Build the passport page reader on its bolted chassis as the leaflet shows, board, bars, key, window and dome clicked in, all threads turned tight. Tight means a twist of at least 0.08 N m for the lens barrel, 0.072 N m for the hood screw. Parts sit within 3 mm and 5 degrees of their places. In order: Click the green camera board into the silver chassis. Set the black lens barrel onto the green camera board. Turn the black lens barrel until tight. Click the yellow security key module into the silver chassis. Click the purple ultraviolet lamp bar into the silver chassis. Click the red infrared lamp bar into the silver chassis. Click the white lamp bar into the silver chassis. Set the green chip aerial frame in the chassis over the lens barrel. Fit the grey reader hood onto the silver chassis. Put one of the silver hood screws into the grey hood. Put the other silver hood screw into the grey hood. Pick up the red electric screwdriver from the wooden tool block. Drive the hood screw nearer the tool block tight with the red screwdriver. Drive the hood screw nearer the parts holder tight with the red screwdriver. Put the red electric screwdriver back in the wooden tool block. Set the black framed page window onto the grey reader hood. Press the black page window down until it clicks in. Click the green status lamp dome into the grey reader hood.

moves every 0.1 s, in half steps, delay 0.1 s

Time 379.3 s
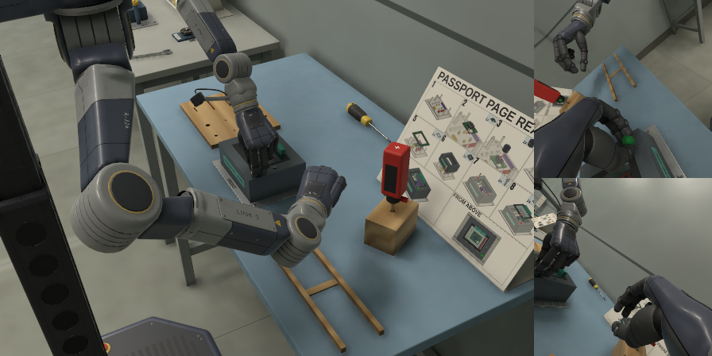C536 R516677476521574564523433570012t515533624i524560626m506560625r490540566l478539560e446616395 L481694523502600498456503590009t515468624i523443625m506445625r490457556l478458551e436602603

Li499508497
L500500500500500500500m499509496
L497500501
L497502501500500500500
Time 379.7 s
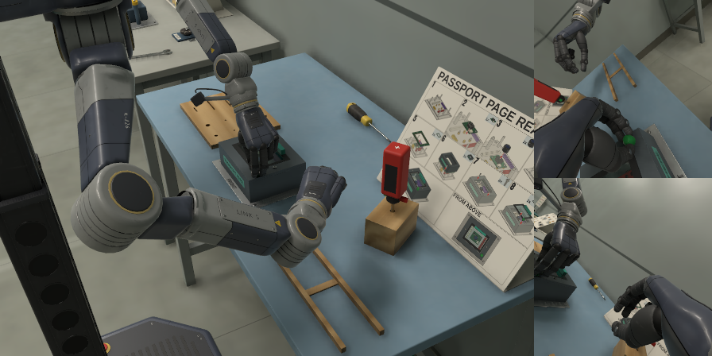C536 R517678476521574563523433570012t515533624i524560626m506560625r490540566l478539560e446617395 L481694523502600498456503590009t516468624i524443625m507445625r490457556l478458551e436602604

L497502501
hold
hold
L497502501t501481494
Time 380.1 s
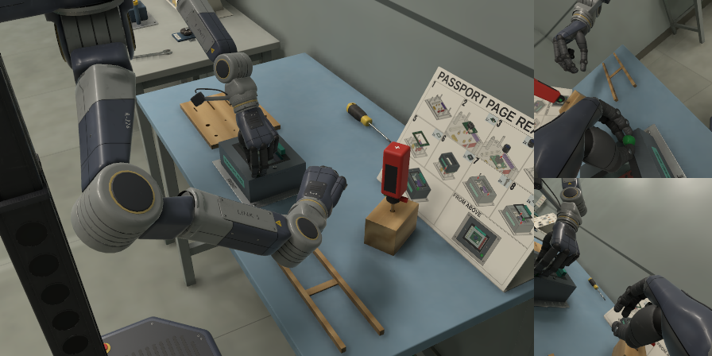C536 R516678476521574564523433570012t515533624i524560626m506560625r490540566l478539560e446616394 L481694523502600498456502590011t516469624i524442625m506445625r490457556l478458551e436602604

Lt500491498i499504499m499504498
L497500501t500501500i500499500m500499500
Lt500501500i500498500m500498500
L497500501t500502500i500497500m501497500
L497498501t500503500i500496500m500496500
L497494501t500507500i500493500m500488500r500502502l500501502
L497484501t500505500i500494500r500503504l501502503
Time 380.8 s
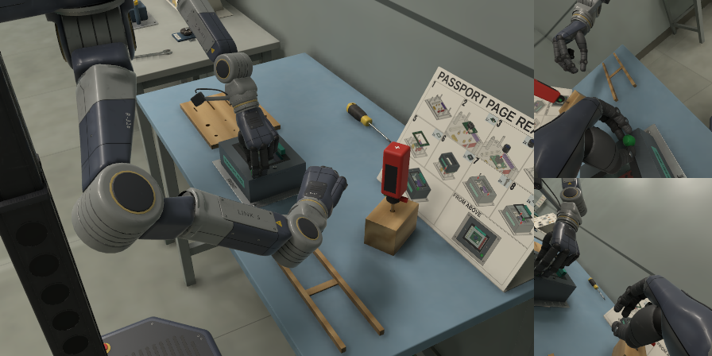C536 R517678476521574564523433570012t515533624i524560626m506560625r490540566l478539560e446616394 L481694523502600498456502590021t516473624i524437625m507438625r490457556l478458551e437601604

L496472500t499501500i499496500m500494500r500502507l501502505
L496468500l500501504
L497470501502500501500i500499500r500501503
L497480501r500500502l500500502
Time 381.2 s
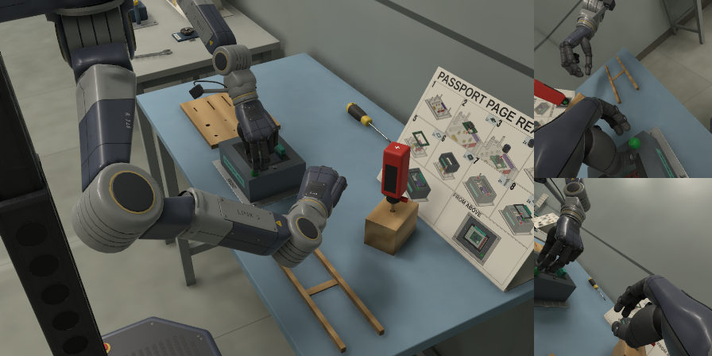C536 R516678476521574564523433570012t515533624i524560626m506560625r490540566l478539560e446616394 L481688523501600499456502590027t515475624i524433625m507432625r490460563l478460557e437596605

Lr500500502
Lr500500502l500500502
Lr500500502
L494498503498500499500l501500501
L479484509491500495500l501501501
